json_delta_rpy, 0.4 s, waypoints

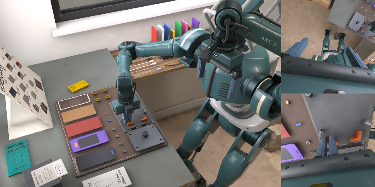R 443 -189 40, 0 0 -100, -98 18 0, 8. L 347 177 436, 0 0 -100, 0 -100 0, 110. Base. Camera 879 600 936, -42 -65 -64, -83 55 -2

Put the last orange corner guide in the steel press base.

{"right": {"position": {"x": 0.1, "y": 0.0, "z": 0.0}, "rotation": {"roll": 0.1, "pitch": -0.2, "yaw": -0.2}, "grip": 0.17}, "left": {"position": {"x": 0.2, "y": 0.1, "z": -0.1}}, "base": {"forward": 0.5, "left": 0.0, "turn_left": 0.0}}
